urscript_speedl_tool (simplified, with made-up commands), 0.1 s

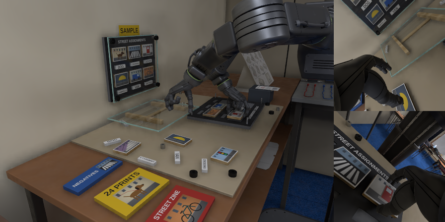R 288 347 969, 0 100 0, 86 0 -50, 51, tips 13 7 104, 20 71 105, 5 71 105, -8 35 47, -18 35 43. L 42 273 823, 1 100 0, 88 -1 -48, 63, tips 12 -2 105, 20 -77 106, 5 -77 105, -8 -34 55, -18 -33 50. Base. Camera 394, -1 32 95, 100 2 0

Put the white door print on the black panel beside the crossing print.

right: speedl(in_tool([0.010, 0.000, 0.013, 0.00, 0.00, 0.00]), a=5)
right: rq_move(138)
right: set_thumb([0.000, 0.000, 0.000])
right: set_index([0.000, 0.000, 0.000])
right: set_middle([0.000, 0.000, 0.000])
right: set_ring([0.000, 0.000, 0.000])
right: set_little([0.000, 0.000, 0.000])
left: speedl(in_tool([0.000, 0.000, 0.000, 0.00, 0.00, 0.00]), a=5)
left: rq_move(57)
left: set_thumb([0.000, 0.000, 0.000])
left: set_index([0.000, 0.000, 0.000])
left: set_middle([0.000, 0.000, 0.000])
left: set_ring([0.000, 0.000, 0.000])
left: set_little([0.000, 0.000, 0.000])
set_base([0.000, 0.000, 0.00])
